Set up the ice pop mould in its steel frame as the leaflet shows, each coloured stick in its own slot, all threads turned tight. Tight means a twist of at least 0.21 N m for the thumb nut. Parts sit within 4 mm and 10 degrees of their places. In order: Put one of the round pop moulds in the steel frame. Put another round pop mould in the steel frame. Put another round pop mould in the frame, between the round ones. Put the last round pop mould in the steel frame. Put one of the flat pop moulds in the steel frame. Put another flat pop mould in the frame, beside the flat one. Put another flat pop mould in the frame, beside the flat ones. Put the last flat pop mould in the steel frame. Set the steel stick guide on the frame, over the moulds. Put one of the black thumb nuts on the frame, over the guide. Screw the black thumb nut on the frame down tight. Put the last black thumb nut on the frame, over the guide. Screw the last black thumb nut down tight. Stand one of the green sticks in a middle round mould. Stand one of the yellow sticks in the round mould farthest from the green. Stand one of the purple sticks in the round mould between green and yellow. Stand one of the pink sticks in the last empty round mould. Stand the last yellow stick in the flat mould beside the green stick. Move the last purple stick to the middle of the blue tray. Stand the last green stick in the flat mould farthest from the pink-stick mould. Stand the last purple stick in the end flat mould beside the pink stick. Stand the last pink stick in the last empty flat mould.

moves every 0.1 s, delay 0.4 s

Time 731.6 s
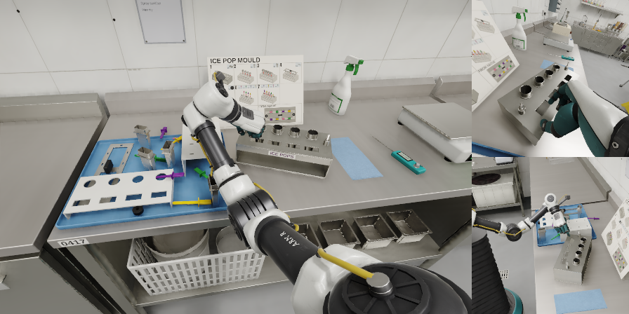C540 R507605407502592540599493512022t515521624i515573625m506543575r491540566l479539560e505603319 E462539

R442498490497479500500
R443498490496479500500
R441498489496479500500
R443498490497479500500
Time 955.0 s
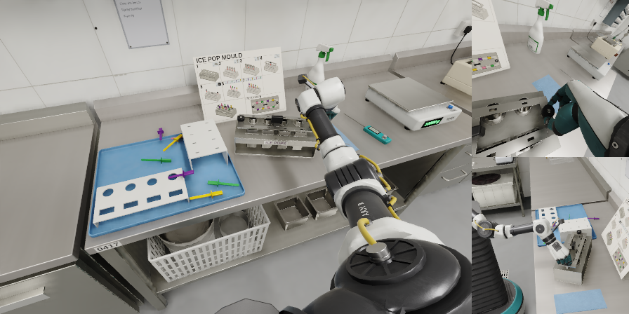C545 R573629431481597518570500571011t510529623i516565625m506545562r490543556l478542551e559594323 E466545

Rt501496500i500504500
R500498497t502493500i500506500m500499503r500499502l500499501
Rt504494501i500506500m500499507r500496503l501497503
Rt504497501i500503500m500498507r500499505l500499504
Rm500500506r500499504l500499503
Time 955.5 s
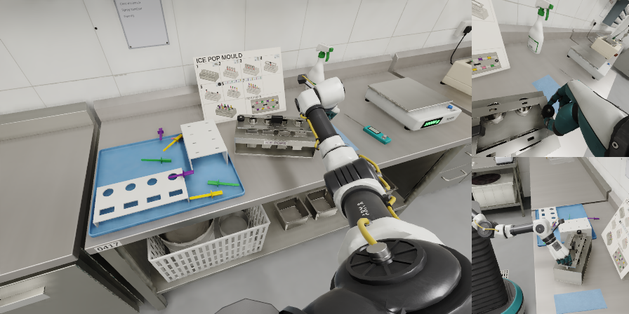C545 R573629431481597518570500571015t509526623i515568626m506545562r490543556l478542551e559594324 E466545

Rm500500505r499501505l500499505
Rt501500500
Rr500500503l501500504
Rt501500500m500500501r500500502l501500502
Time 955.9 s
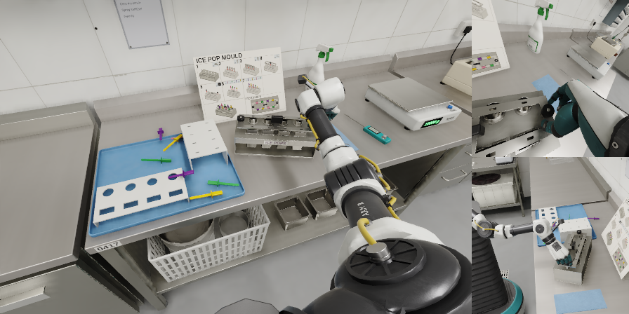C545 R573629431481597518570500571022t514521624i516573626m506543570r490541561l478540555e559594323 E466545

hold
R499493498500496500500r500499501
R499484498500489500500
R491480494501485500500t500504499i500496499
R476484485501486500500t501515497i501485497m500500498r500500498l500501498
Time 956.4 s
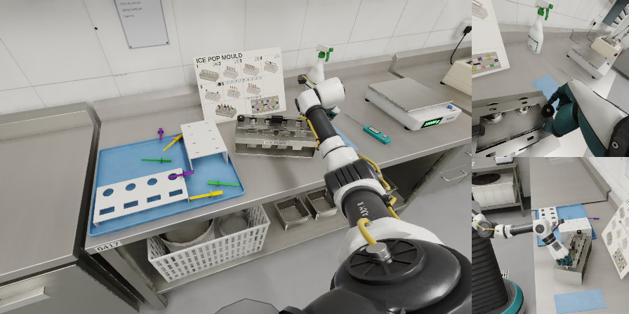C545 R573629431481597518570500571022t515521624i516573626m507543574r490541565l479539559e559594323 E466545

R461491477500489499500t500506499i500494499m500501500r500501500l500500499
R453495472499491499500t501515496i501486496m500500498r500501498l500500498
R449498471499492500500t500494502i499506502m500500502r500500501l500500501
R448499471499492500500i499507502
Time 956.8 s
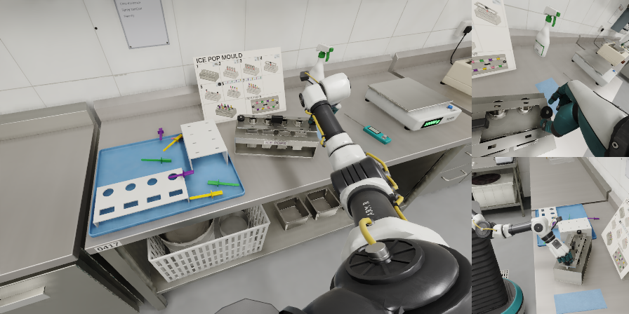C545 R571624430479597515559500581019t515523624i516570625m507543574r490540566l479539560e565593320 E466545

R449499472499492500500
R448500471499493500500r500500501
R449502471499493499500
R449506472499493499500
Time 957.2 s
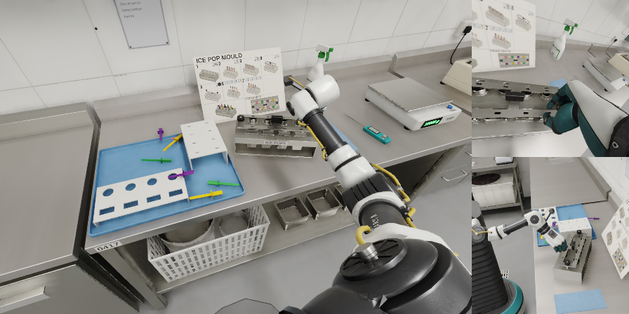C545 R551622419479597512547499588007t516531623i516563624m507543573r490541565l479539558e568600314 E466545

R450512473499492500500
R452518474500493500500
R454522474500493499500
R454524474499493499500
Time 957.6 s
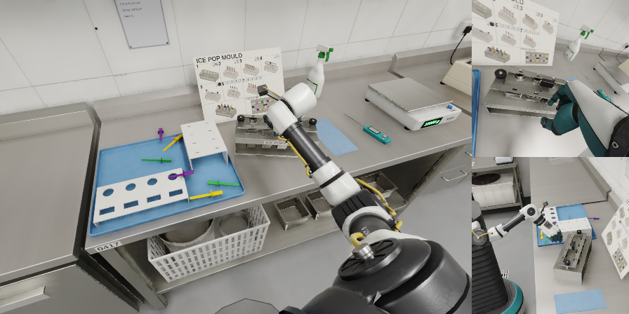C545 R533623409479597510539499592016t515525625i515569625m507543575r490540566l478539559e562607311 E466545

R454524474499493500500
R454524475500494500500
R455524474500494499500
R456524475500494499500
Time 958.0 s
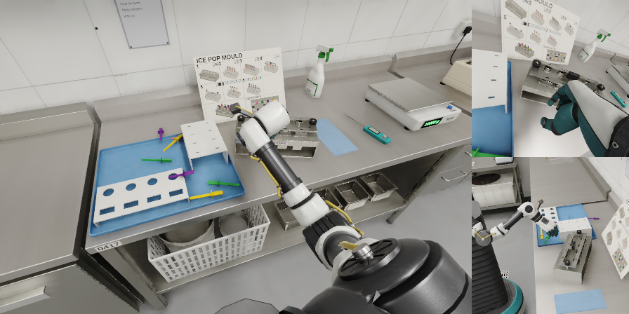C545 R510632397479598507528499596016t515525625i515569625m507543575r490540566l478539559e542621302 E466545

R461520478500494500500
R470515483500495500500
R482508489
R492503495500499500500
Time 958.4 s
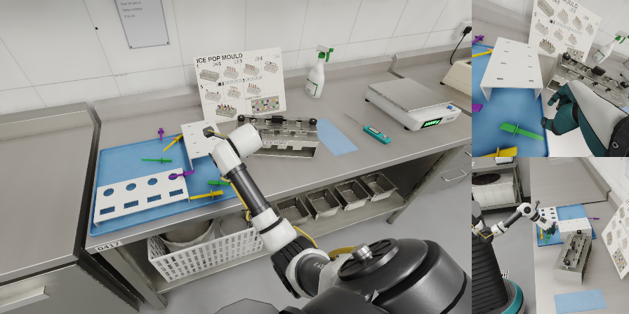C545 R492643387480598504519500598016t515525625i515569625m507543575r490540566l478539559e525627291 E466545

hold
hold
hold
hold
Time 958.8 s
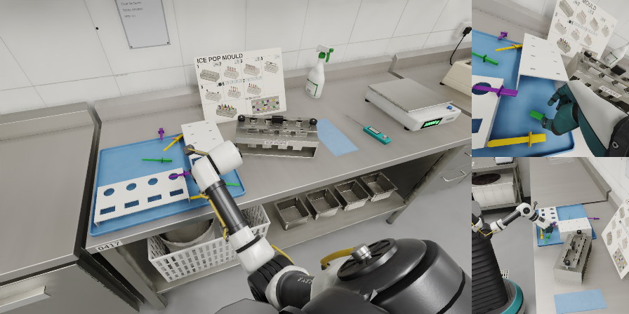C545 R481649381480598503514500599016t515525625i515569625m507543575r490540566l478539559e518629286 E466545

hold
hold
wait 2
R500499500
hold
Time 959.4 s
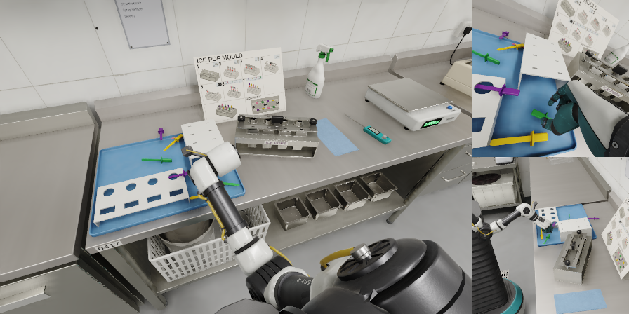C545 R481649381479598503514500599016t515525625i515569625m507543575r490540566l478539559e518628286 E466545

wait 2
R496507499499502496500
R493515499499503493500
R492519499500502494500
R495518499500501497500
R497515499
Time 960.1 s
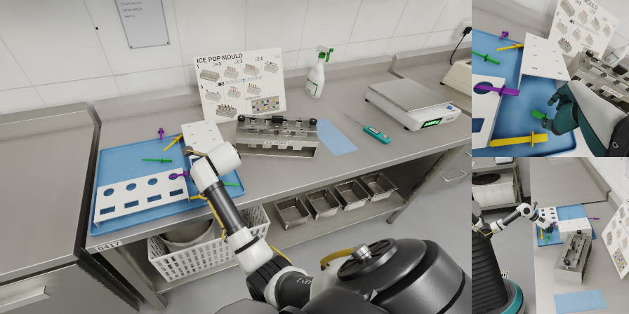C545 R481649381480598503514500599016t515525625i515569625m507543575r490540566l478539559e516628286 E466545

R499511499
hold
Rt500507500i500495500
hold
